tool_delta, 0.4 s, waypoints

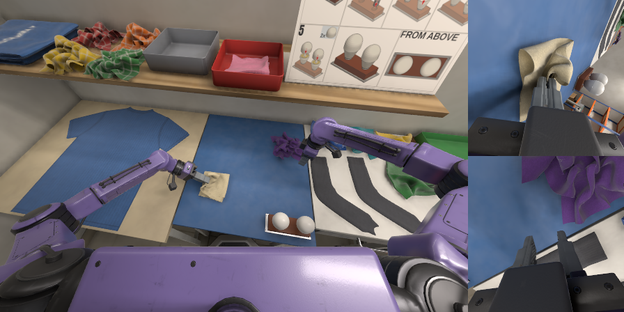R 327 627 381, 0 100 0, 52 0 85, 34. L -127 666 293, 80 57 -16, 56 -82 -11, 3. Base. Head 0 57. Camera 694, 0 84 54, 100 0 0

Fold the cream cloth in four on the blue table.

R500500501500500499500 L500505495501500500548 B500500500 E501500
